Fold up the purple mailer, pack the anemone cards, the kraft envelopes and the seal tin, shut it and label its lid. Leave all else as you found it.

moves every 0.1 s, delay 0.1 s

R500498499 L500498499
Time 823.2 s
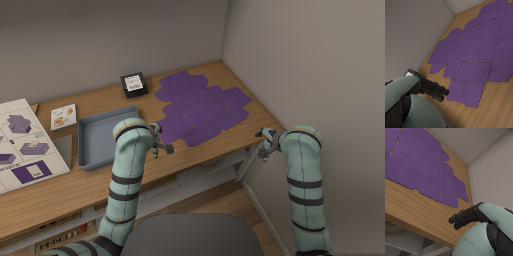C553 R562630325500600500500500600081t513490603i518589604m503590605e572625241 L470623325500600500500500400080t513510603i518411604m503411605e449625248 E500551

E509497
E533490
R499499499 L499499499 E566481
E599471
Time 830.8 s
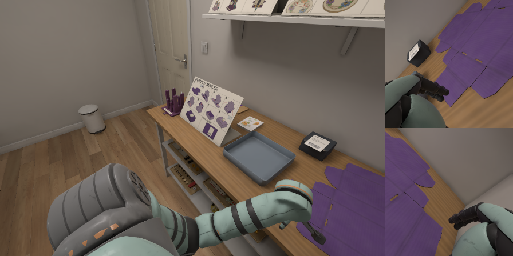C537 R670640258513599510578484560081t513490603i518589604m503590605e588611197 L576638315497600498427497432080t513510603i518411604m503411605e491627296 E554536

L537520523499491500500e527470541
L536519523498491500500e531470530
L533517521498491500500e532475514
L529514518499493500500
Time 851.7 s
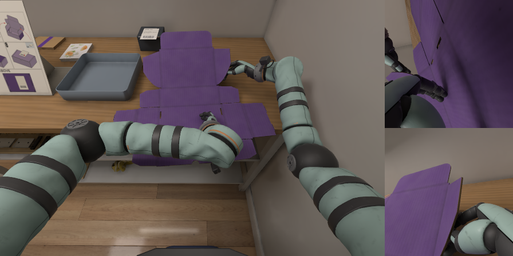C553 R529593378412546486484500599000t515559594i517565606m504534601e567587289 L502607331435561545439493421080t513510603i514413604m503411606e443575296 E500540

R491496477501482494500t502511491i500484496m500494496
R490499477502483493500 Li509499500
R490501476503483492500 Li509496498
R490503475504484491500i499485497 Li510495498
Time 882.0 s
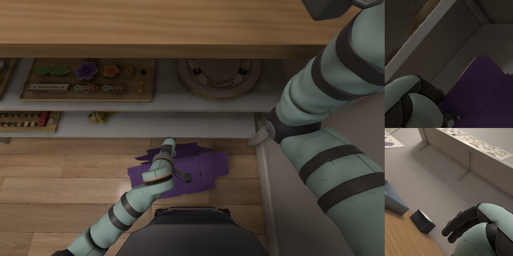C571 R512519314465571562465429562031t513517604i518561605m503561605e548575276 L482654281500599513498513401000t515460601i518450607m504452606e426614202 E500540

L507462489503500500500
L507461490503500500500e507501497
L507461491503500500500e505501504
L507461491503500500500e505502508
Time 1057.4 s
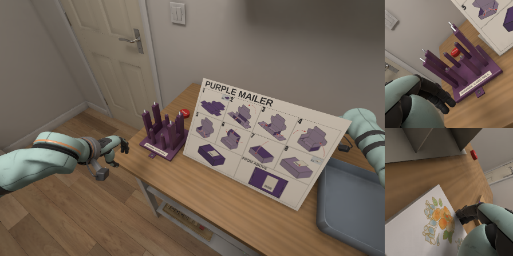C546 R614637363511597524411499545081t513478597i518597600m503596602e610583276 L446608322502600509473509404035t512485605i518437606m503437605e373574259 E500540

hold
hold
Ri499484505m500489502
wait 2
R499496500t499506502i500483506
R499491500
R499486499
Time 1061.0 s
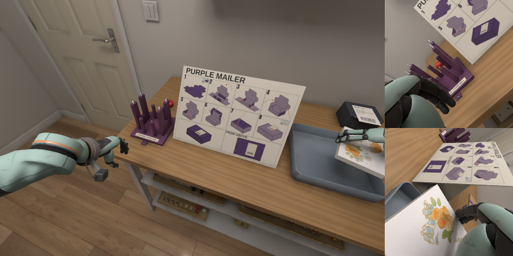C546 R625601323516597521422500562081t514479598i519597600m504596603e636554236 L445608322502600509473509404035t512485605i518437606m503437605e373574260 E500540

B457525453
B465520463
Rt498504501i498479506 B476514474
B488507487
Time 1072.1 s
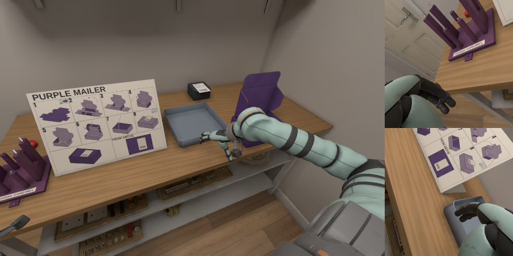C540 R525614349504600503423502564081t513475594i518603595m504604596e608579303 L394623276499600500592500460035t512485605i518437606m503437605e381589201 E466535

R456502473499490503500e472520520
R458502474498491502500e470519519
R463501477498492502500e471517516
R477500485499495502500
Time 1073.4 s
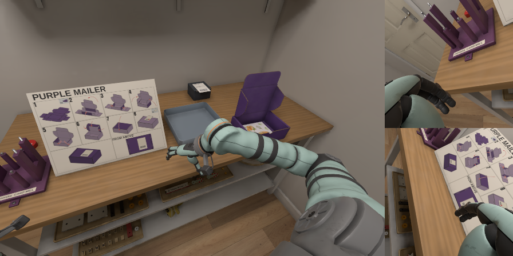C540 R501616334500600500413500549081t513475594i518603595m504604596e592588313 L394623276500600500592500460035t512485605i518437606m503437605e382589201 E466535

hold
hold
Le507513500
Le519533499
L501499499e531546501
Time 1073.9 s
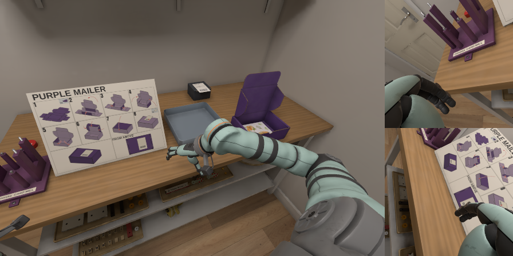C540 R501616334500600500413500549081t513475594i518603595m504604596e593588313 L394622276500600500592500460035t512485605i518437606m503437605e383591201 E466535

L501499499e539549504
Le543546507
Le546540510
Le546533512
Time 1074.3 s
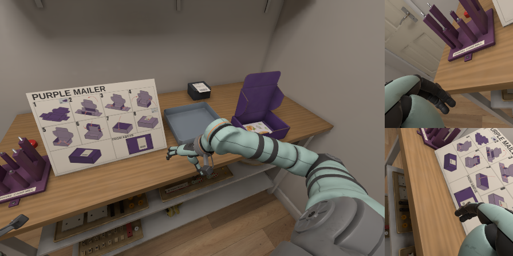C540 R501615334500600500413500549081t513475594i518603595m504604596e592588313 L394622276500600500592500460035t512485605i518437606m503437605e398611202 E466535

Le544526513
L501500498e535518511
hold
hold
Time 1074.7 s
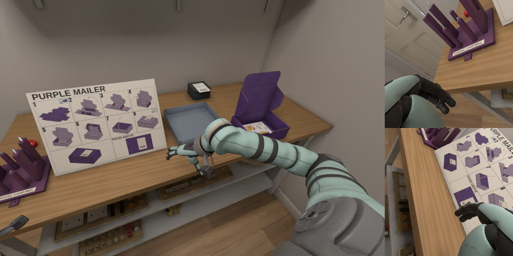C540 R501616334500600500413500549081t513475594i518603595m504604596e592588313 L394622276500600500592500460035t512485605i518437606m503437605e416623207 E466535

L499498499500499500500
hold
hold
L501499499t500504501i500495500m500498501
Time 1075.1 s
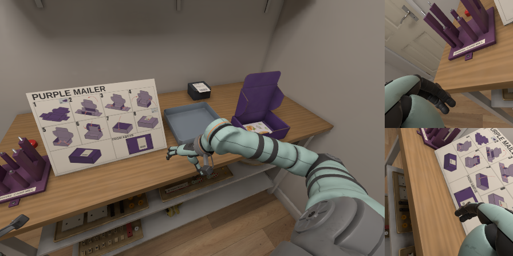C540 R501616334500600500413500549081t513475594i518603595m504604596e592588313 L394622276500600500592500461035t512485605i518437606m503437605e418623207 E466535

Lt500517500i500480498m500487500
Lt500533494i500468493m500472496
Lt500538487i500463486m500464491
Lt500531485i500471486m500469489
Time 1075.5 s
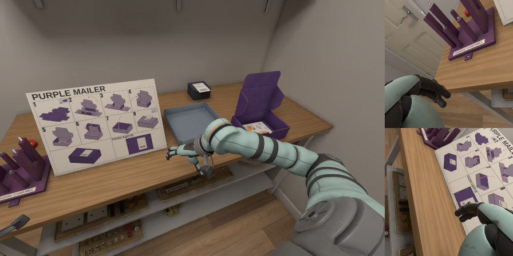C540 R501616334500600500413500549081t513475594i518603595m504604596e592588313 L394623276500600500592500461080t512507603i518412602m503418604e418623207 E466535

Lt500517489i500484490m500481491
Lm500488492
Lt500502496
Lt500501498
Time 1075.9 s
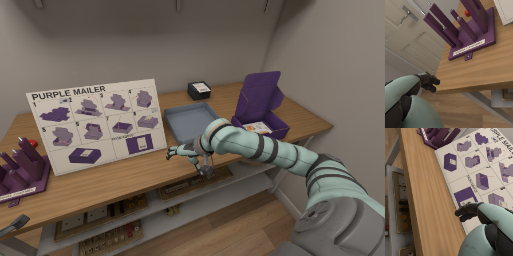C540 R501616334500600500413500549081t513475594i518603595m504604596e592588313 L394623276500600500592500461080t512531591i518390590m503391592e418623207 E466535

E514502
E541504
E575508
E603511
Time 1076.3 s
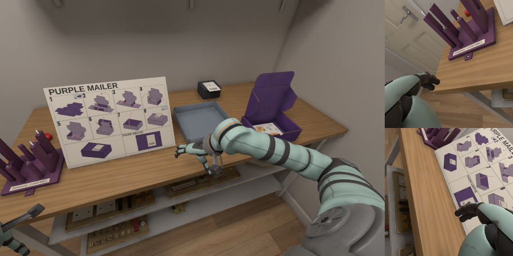C541 R511615334500600500418500557081t513475594i518603595m504604596e600588304 L400622286500600500588500452080t512531589i518390590m503389591e416623215 E471536

E619513
E616513
E597510
E563507
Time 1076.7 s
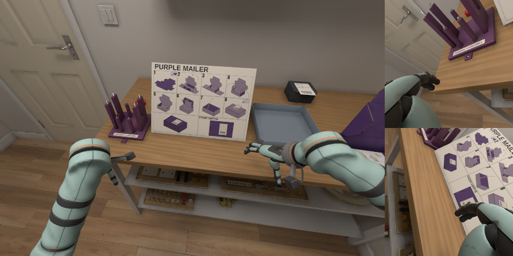C545 R560614316500600500454500589081t513475594i518603595m504604596e625587248 L439621327500600500555500417080t512531589i518390590m503389590e421621257 E499539

hold
hold
hold
hold
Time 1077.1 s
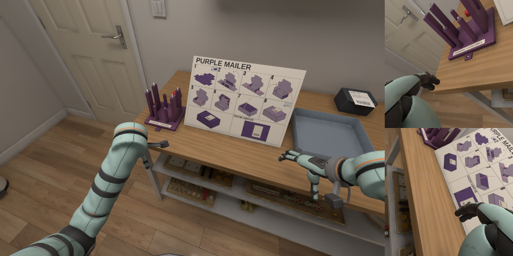C546 R573613306500600500469500595081t513475594i518603595m504604596e627586229 L456620335500600500541500409080t512531589i518390590m503389590e426621269 E508540

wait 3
B501503498
B502510495
B504517491
B506525487
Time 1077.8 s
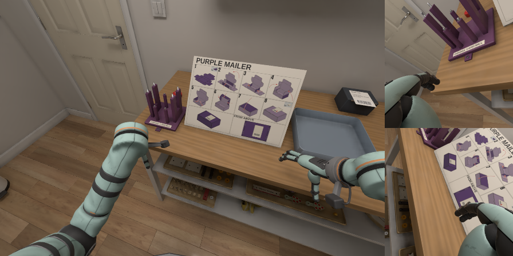C546 R573614306500600500469500595081t513475594i518603595m504604596e625586229 L455620336499600500541500409080t512531589i518390590m503389590e425621270 E509540

B508533484
B510539480
L498499500 B512545477
B514551474
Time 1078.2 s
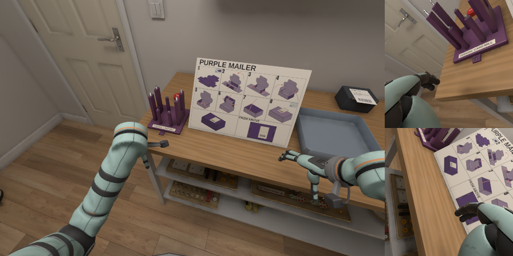C546 R573613306500600500469500595081t513475594i518603595m504604596e626586229 L455620336500600500541500409080t512531589i518390590m503389590e425621269 E509540

B515556471
B516561469
B517564468
B518566466
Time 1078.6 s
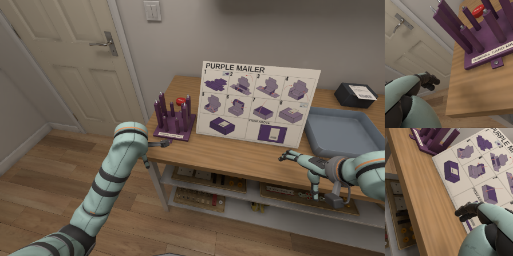C546 R573613306500600500469500595081t513475594i518603595m504604596e622586229 L455620336500600500541500409080t512531589i518390590m503389590e423621272 E509540

B519567465
B519567465
B518567466
B518565467
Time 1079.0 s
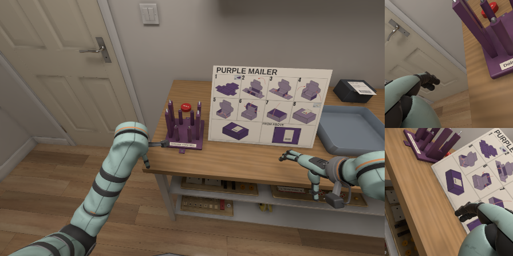C546 R574613306500600500469500595081t513475594i518603595m504604596e627586229 L456620336500600500541500409080t512531589i518390590m503389590e427621270 E509540

B517563467
B516560469
B515556471
B514551474
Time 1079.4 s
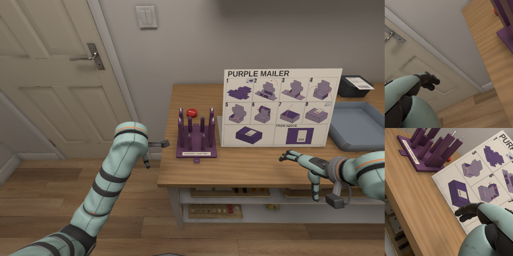C546 R574613306500600500469500595081t513475594i518603595m504604596e627586228 L456620336500600500541500409080t512531589i518390590m503389590e427621269 E509540

B512546477
B510540480
B508532483
B507525487
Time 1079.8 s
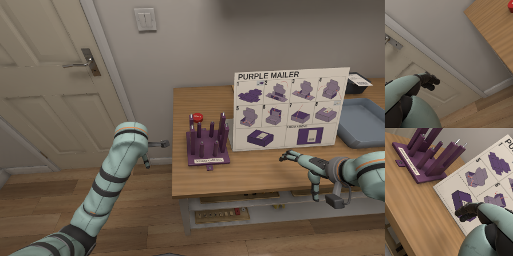C546 R574613306500600500469500595081t513475594i518603595m504604596e627586228 L456621335500600500541500409080t512531589i518390590m503389590e427621269 E509540

B505518491
B502510495
B500504497
B500505496
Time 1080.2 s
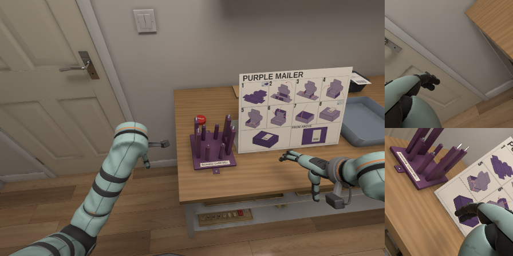C546 R574613305500600500469500595081t513475594i518603595m504604596e628586227 L456621335500600500541500409080t512531589i518390590m503389590e428621268 E509540

B501511491
B502518484
B502524479
B502531474
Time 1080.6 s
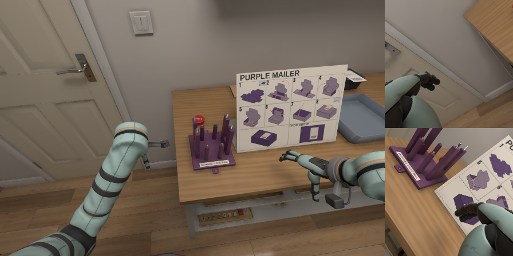C546 R573614306500600500469500595081t513475594i518603595m504604596e625586229 L455620336499600500541501409080t512531589i518390590m503389590e424621270 E509540

B503537469
B504542464
B504547459
B505552455
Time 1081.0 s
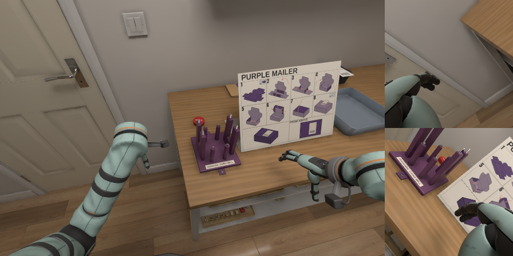C546 R573613306500600500469500595081t513475594i518603595m504604596e626586229 L456620336500600500541500409080t512531589i518390590m503389590e426621270 E509540

B506556452
B506560448
B506564445
B507567443
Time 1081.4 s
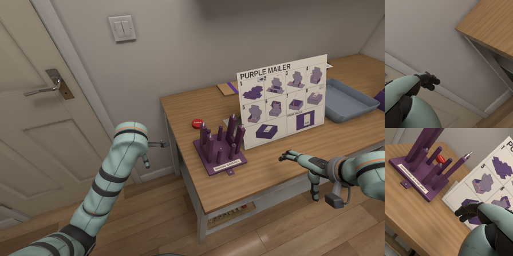C546 R573613306500600500469500595081t513475594i518603595m504604596e626586229 L455620336500600500541500409080t512531589i518390590m503389590e426621270 E509540

B508569441
B508570440
B508571439
B508572439
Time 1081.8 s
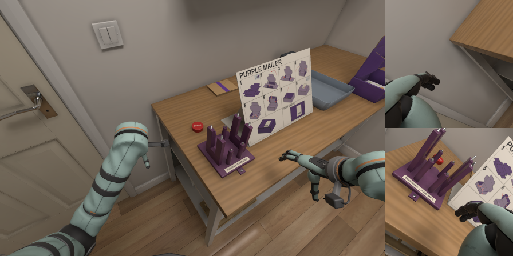C546 R573613306500600500469500595081t513475594i518603595m504604596e626586229 L456620336500600500541500409080t512531589i518390590m503389590e426621270 E509540

B508572439
B508571439
B507569441
B507567443
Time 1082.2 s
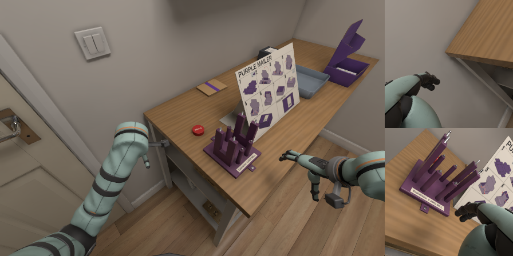C546 R574613306500600500469500595081t513475594i518603595m504604596e627586229 L456620336500600500541500409080t512531589i518390590m503389590e427621270 E509540

B507565444
B507562447
B506558450
B505554454
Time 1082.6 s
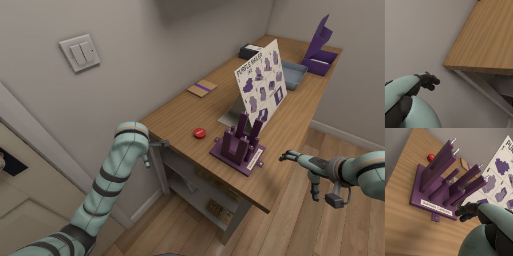C546 R574613306500600500469500595081t513475594i518603595m504604596e627586229 L456620336500600500541500409080t512531589i518390590m503389590e427621270 E509540

B504549458
B504544462
B504539467
B503533472
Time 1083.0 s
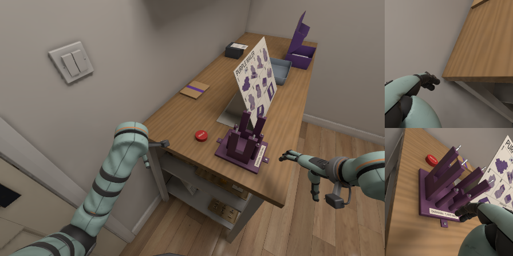C546 R574613306500600500469500595081t513475594i518603595m504604596e625586227 L456620336500600500541500409080t512531589i518390590m503389590e426621271 E509540

B502527477
B502521482
B501514488
B500508493
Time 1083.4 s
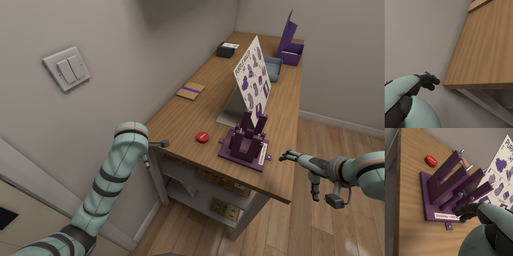C546 R574613306500600500469500595081t513475594i518603595m504604596e627586228 L456620335500600500541500409080t512531589i518390590m503389590e427621269 E509540

hold
hold
hold
hold
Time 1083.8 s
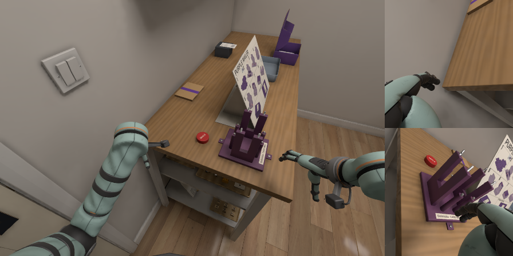C546 R573613306500600500469500595081t513475594i518603595m504604596e627586228 L456620335500600500541500409080t512531589i518390590m503389590e427621269 E509540

hold
R484494502500498500500i500500501m500498502
R468489504500496500500t500505504i500494505m500492506
R458485506500495500500t500510507i500489508m500488508
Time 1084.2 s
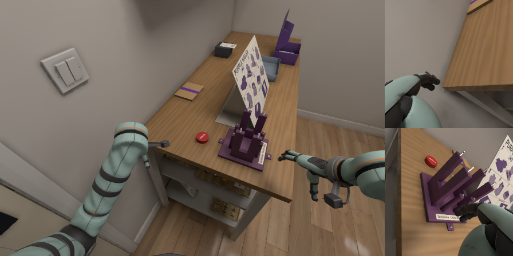C546 R573613306500600500469500595081t513475594i518603595m504604597e626586231 L456620336500600500541500409080t512531589i518390590m503389590e426621269 E509540

R453483507500494500500i500487508m500487507e482505547
R450483508500493500500t500508504i500487506m500488503
R449483509500493500500t500505502i500492503m500494501
R451485512t500507503i500495502m500496500
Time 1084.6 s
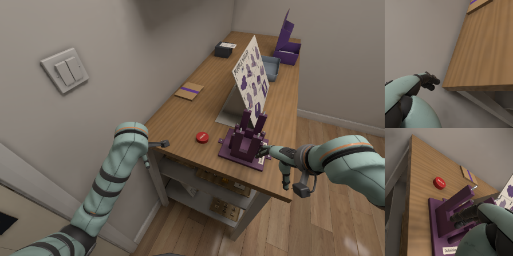C546 R551607310501600500460501592081t513485601i518590604m504589605e619588251 L456620335500600500541500409080t512531589i518390590m503389590e427621269 E509540

R453488517t500504502e464500545
R458493526501505501500t500504501e460502540
R464498534501511501500t500504501e460501535
R470503539501515501500t500501500m500499500e460501529
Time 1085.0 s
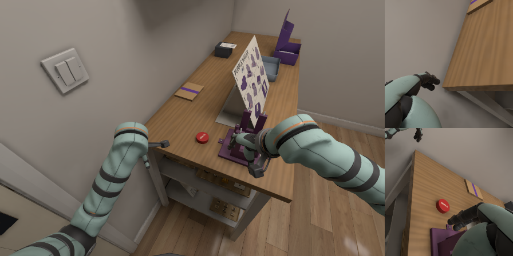C546 R531602318501600500460501591081t513491604i518586605m504586605e604587271 L456620335500600500541500409080t512531589i518390590m503389590e427621269 E509540

R475506541501517501500t500501501
R477507542501518501500
R477508542501519500500
R478509543501518500500
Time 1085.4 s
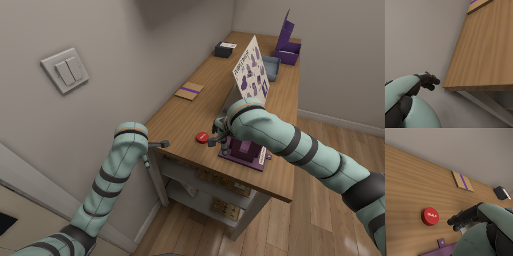C546 R519605336500600499483501599080t513492604i518585606m504585605e587585283 L456620335500600500541500409080t512531589i518390590m503389590e427621269 E509540

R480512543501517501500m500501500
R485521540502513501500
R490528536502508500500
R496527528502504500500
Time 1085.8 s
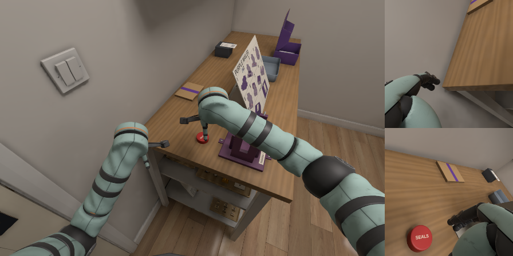C546 R510611355501600498507501600079t513493604i518585606m504585605e569582290 L456620335500600500541500409080t512531589i518390590m503389590e427621269 E509540

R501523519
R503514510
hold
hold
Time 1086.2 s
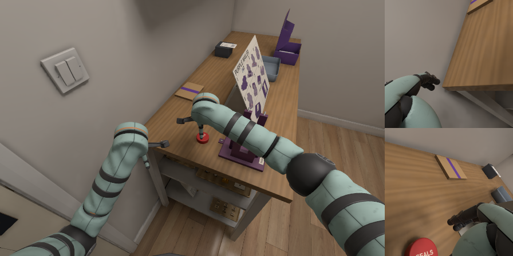C546 R509621365501600499510500599080t513493604i518585606m504586605e561582291 L456620335500600500541500409080t512531589i518390590m503389590e427621268 E509540

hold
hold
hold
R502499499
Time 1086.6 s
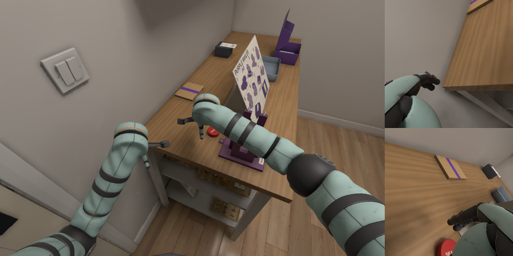C546 R509621365501600500510500599080t513493604i518585606m504586605e562582291 L456620335500600500541500409080t512531589i518390590m503389590e427621269 E509540

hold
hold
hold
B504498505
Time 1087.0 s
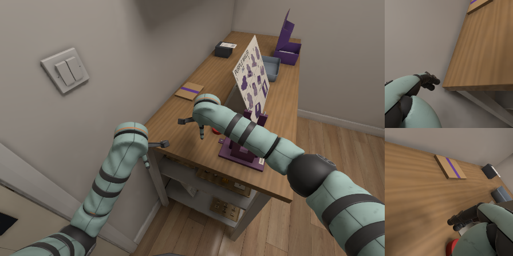C546 R509622365501600500510500599080t513493604i518585606m504586605e562582291 L456620335500600500541500409080t512531589i518390590m503389590e427621269 E509540

B515494517
R502500500 B526490530
B529488535
B522491527
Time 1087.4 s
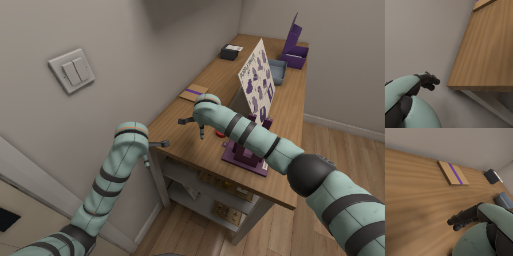C546 R510621366501600501510499599080t513493604i518585606m504586605e563582293 L457620336500600501541500409080t512531589i518390590m503389590e428621271 E509540

B510496512
R496493492501500500500
hold
hold
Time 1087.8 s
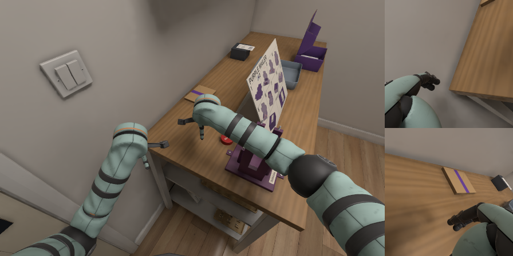C546 R509622363500600500510500599080t513493604i518585606m504586605e562582288 L455620334500600500541500409080t512531589i518390590m503389590e426621266 E509540

hold
hold
hold
hold
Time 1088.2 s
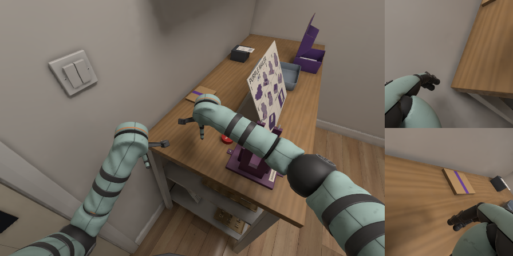C546 R509622365500600500510500599080t513493604i518585606m504586605e562582290 L456621335500600500541500409080t512531589i518390590m503389590e427621269 E509540

hold
hold
Re501495502
R500499500e506483507
